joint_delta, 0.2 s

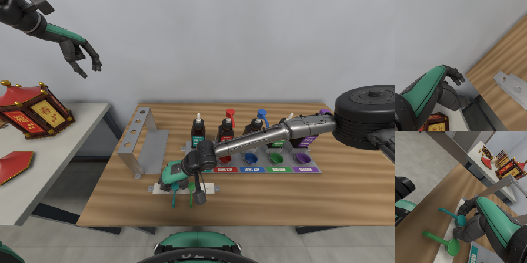R joints 93 25 -117 115 70 -29 7, 308 81 22, 0 1 -100, 0 100 1, 39, tips 15 20 124, 24 74 125, 7 74 125, -10 40 66, -22 39 60. L joints 126 65 -107 83 98 -65 6, 585 366 333, 0 -1 -100, -98 21 0, 39, tips 15 -20 125, 24 -74 125, 6 -74 125, -10 -40 66, -21 -39 60. Torso joints 267. Base. Head 0 41. Camera 127 0 520, 68 0 -73, 0 -100 0

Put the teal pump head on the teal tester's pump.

R500501500500498500501497t500502500i500498500m500497500l500500500 Lt500499500i500500500m500500500r500500500l501500500 B500500500
